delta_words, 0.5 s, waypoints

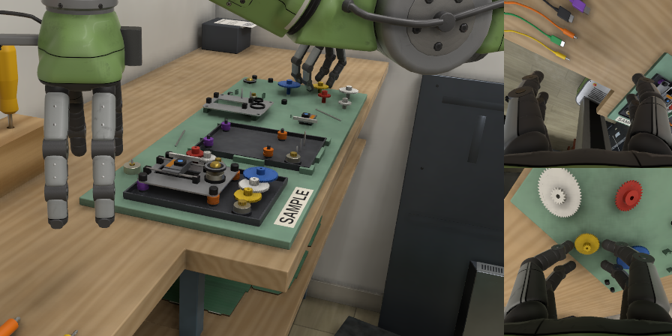R 160 338 1285, -11 99 14, -79 0 -61, 41, tips 18 -29 147, 18 29 147, -18 29 147, -18 -28 147. L -136 231 499, 0 100 0, -15 0 99, 126, tips 18 74 147, 18 -74 147, -18 -74 147, -18 74 147. Base. Camera 374, 2 40 92, 100 -6 0

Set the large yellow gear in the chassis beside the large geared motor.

R right 1 down 1 tipaway 0 close 11t500505500i500494500m500495500r500505500 L right 0 B500500500
